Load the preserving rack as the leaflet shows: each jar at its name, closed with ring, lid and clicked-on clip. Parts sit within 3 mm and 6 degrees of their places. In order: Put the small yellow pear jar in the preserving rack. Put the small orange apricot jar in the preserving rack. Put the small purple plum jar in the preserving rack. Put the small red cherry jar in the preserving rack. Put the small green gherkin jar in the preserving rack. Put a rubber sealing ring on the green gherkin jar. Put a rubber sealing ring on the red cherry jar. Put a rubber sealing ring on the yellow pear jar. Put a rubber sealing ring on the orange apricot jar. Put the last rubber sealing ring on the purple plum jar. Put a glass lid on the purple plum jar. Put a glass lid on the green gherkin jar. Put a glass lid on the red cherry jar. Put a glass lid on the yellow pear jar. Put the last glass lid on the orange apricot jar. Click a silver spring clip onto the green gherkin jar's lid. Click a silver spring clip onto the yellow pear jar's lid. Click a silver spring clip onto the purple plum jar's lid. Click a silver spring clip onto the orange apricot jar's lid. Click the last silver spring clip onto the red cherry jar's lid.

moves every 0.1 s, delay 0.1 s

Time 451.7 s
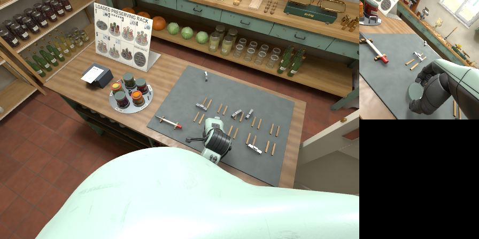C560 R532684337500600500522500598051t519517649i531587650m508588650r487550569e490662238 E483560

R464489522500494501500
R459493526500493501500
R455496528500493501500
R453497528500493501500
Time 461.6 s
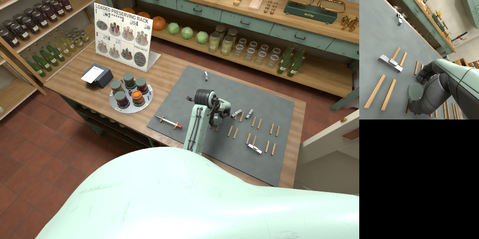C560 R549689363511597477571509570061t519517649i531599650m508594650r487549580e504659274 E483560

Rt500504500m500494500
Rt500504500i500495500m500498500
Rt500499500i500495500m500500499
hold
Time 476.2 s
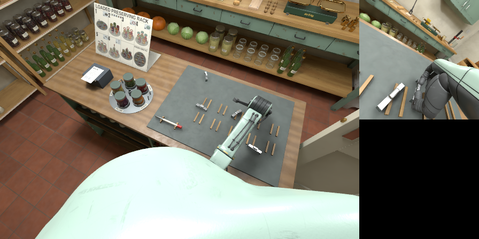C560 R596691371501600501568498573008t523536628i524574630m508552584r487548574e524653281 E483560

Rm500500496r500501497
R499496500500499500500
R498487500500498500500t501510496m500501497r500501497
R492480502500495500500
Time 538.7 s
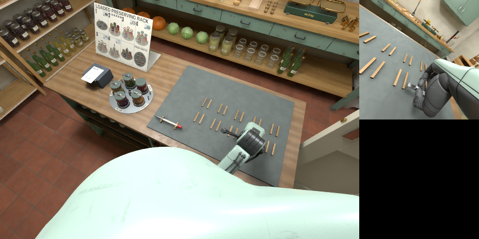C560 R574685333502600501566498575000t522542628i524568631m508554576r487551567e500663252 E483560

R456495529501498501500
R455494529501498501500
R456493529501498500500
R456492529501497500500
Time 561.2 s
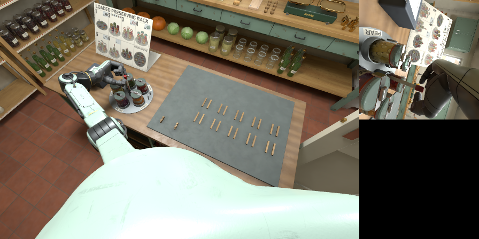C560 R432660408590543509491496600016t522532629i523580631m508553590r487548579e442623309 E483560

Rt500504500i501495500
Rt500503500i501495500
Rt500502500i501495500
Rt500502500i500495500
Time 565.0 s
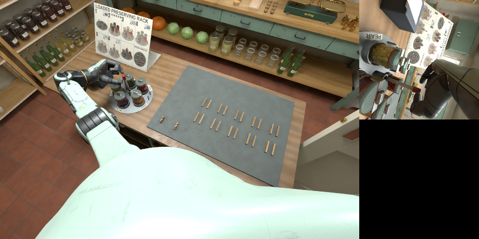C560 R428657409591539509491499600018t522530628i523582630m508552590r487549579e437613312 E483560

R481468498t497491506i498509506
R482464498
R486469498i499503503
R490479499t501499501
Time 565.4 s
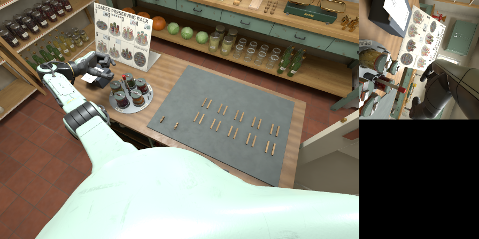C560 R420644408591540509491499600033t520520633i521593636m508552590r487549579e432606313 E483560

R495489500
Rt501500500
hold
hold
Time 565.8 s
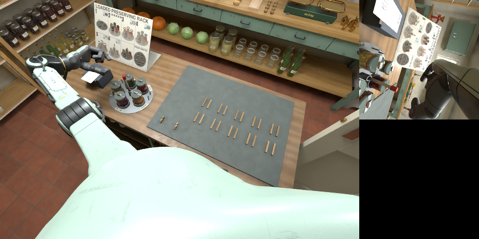C560 R417639408591540509491499600034t521520634i521593636m508552590r487549579e430603313 E483560

hold
hold
R500500500
hold
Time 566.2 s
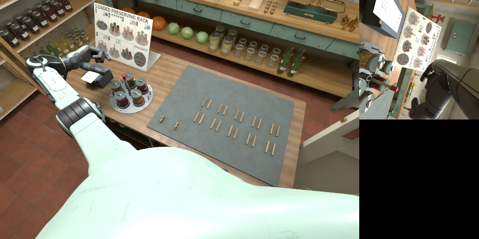C560 R417639408591540509491499600034t521520634i521593636m508552590r487549579e430603313 E483560

hold
hold
hold
hold
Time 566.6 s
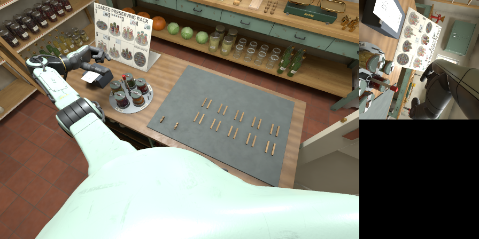C560 R417639408591540508491499600034t521520634i521593636m508552590r487549579e430603313 E483560

done
